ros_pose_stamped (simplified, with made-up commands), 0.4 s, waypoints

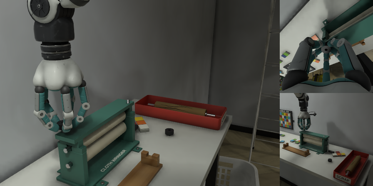R 721 113 157, 0 0 -100, -100 -1 0, 24, tips 0 -20 146, 18 -6 146, 12 16 146, -11 16 146, -19 -6 146. Camera 327 531 409, 41 -85 -32, -90 -44 0
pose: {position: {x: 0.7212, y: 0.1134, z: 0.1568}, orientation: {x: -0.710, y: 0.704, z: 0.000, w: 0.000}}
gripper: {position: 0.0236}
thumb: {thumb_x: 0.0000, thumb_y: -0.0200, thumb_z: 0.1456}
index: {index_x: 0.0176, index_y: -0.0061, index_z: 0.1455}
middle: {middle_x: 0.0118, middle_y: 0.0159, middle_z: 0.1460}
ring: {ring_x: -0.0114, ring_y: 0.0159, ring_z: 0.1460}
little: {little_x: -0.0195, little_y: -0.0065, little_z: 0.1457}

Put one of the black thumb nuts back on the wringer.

pose: {position: {x: 0.7209, y: 0.1132, z: 0.1547}, orientation: {x: -0.582, y: 0.813, z: 0.000, w: -0.001}}
gripper: {position: 0.0083}
thumb: {thumb_x: 0.0000, thumb_y: -0.0118, thumb_z: 0.1414}
index: {index_x: 0.0045, index_y: -0.0038, index_z: 0.1384}
middle: {middle_x: 0.0026, middle_y: 0.0056, middle_z: 0.1389}
ring: {ring_x: -0.0035, ring_y: 0.0038, ring_z: 0.1380}
little: {little_x: -0.0081, little_y: 0.0003, little_z: 0.1395}
